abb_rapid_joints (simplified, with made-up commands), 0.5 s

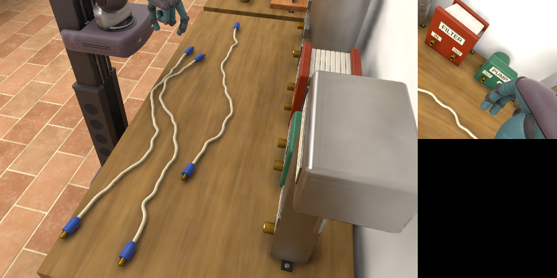R joints 15 -7 -38 115 33 52 -69, 345 -225 365, 1 2 -100, 100 0 1, 50, tips 15 14 124, 24 78 126, 6 80 125, -10 40 66, -21 39 60. Torso joints 865. Base. Camera 664 -1022 803, -18 68 -71, 97 25 0
MoveAbsJ [14.8,-6.6,-37.5,114.7,33.3,52.2,-69.0], v10, fine, tool0;
g_MoveTo 49.7;
Set_thumb [15.1,14.4,124.3];
Set_index [23.8,78.3,125.7];
Set_middle [6.0,79.8,125.4];
Set_ring [-10.0,40.2,66.3];
Set_little [-21.4,39.2,59.6];
Set_torso [864.8];
Set_base [0.0,0.0,0.0];

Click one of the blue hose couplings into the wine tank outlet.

MoveAbsJ [5.6,-3.4,-25.7,122.7,38.3,34.3,-57.6], v300, fine, tool0;
g_MoveTo 41.5;
Set_thumb [14.7,18.0,124.6];
Set_index [23.2,76.2,125.2];
Set_middle [6.0,75.9,125.4];
Set_ring [-9.9,40.1,66.1];
Set_base [-0.2,0.0,0.0];
